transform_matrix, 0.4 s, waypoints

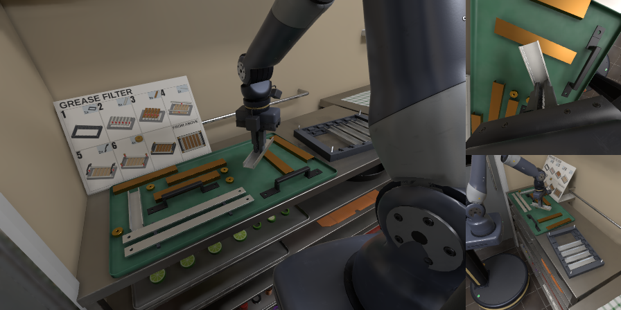R 470 107 95, 2 -1 -100, -61 -80 0, 7. Base. Camera -65 244 417, 85 -9 -52, -17 -98 -10
matrix: 0.795 -0.606 0.017 0.470 -0.606 -0.795 -0.011 0.107 0.020 -0.002 -1.000 0.095; gripper: 0.007
base: 0.000 0.000 0.000

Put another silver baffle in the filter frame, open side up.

matrix: 0.919 -0.393 0.039 0.505 -0.392 -0.920 -0.016 0.014 0.042 -0.001 -0.999 0.095; gripper: 0.011
